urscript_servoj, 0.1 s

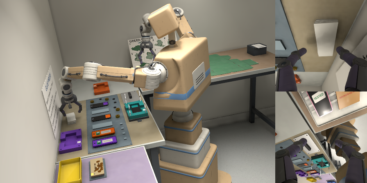R joints 143 43 -124 104 -73 44 -45, 372 -286 185, -6 23 -97, -97 -24 0, 68, tips 0 -43 146, 0 42 147. L joints 108 27 -126 52 -51 32 -6, 596 313 47, 26 -24 -94, 68 73 0, 73, tips 0 46 147, 0 -44 147. Torso joints 398. Base. Camera -634 1449 810, 50 -77 -39, -86 -49 -12
servoj([2.4939, 0.7504, -2.1708, 1.8118, -1.2781, 0.7701, -0.7834]) # right
rq_move(117) # right
set_thumb([0.000, -0.043, 0.146]) # right
set_index([0.000, 0.042, 0.147]) # right
servoj([1.8864, 0.4648, -2.1981, 0.9134, -0.8891, 0.5594, -0.0972]) # left
rq_move(107) # left
set_thumb([0.000, 0.046, 0.147]) # left
set_index([0.000, -0.044, 0.147]) # left
set_torso([0.398])
set_base([0.000, 0.000, 0.0000])

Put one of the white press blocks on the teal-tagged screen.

rq_move(116) # right
servoj([1.8795, 0.4734, -2.1869, 0.9230, -0.8831, 0.5466, -0.0875]) # left
rq_move(70) # left
set_thumb([0.000, 0.055, 0.146]) # left
set_index([0.000, -0.054, 0.147]) # left
